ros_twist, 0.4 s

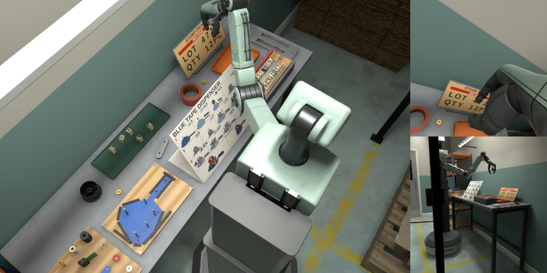R 522 567 1225, 0 2 -100, 37 93 2, 14, tips 19 33 149, 20 80 150, 8 53 90, -14 48 80. Base. Camera -392 -62 2296, 40 30 -87, 57 -82 -2

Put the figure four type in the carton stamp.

twist: {linear: {x: -0.202, y: 0.193, z: -0.050}, angular: {x: -0.01, y: -0.01, z: -0.43}}
gripper: {position: 0.014}
thumb: {thumb_x: 0.000, thumb_y: 0.000, thumb_z: 0.000}
index: {index_x: 0.000, index_y: 0.000, index_z: 0.000}
middle: {middle_x: 0.000, middle_y: 0.000, middle_z: 0.000}
ring: {ring_x: 0.000, ring_y: 0.000, ring_z: 0.000}
cmd_vel: {linear: {x: 0.000, y: 0.000}, angular: {z: 0.000}}
